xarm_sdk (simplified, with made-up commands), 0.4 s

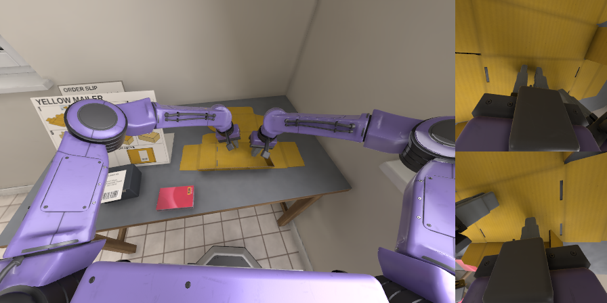R 543 -98 33, 11 20 -97, 8 -98 -19, 0. L 595 -8 22, 18 -27 -94, 1 -96 28, 18. Base. Camera 125 3 565, 62 2 -78, 4 -100 0
right.set_servo_cartesian([543.3, -98.2, 32.6, -169.0, -7.3, 3.2])
right.set_gripper_position(0)
left.set_servo_cartesian([594.6, -8.1, 21.5, 163.5, -9.9, 3.5])
left.set_gripper_position(161)
base.move(0.0, 0.0, 0.0)

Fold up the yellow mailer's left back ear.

right.set_servo_cartesian([586.2, -91.5, 10.6, -167.2, -14.0, 3.5])
right.set_gripper_position(2)
left.set_servo_cartesian([627.0, 70.5, 39.1, 171.0, -4.4, 3.1])
left.set_gripper_position(789)
base.move(-0.2, 0.0, 0.0)
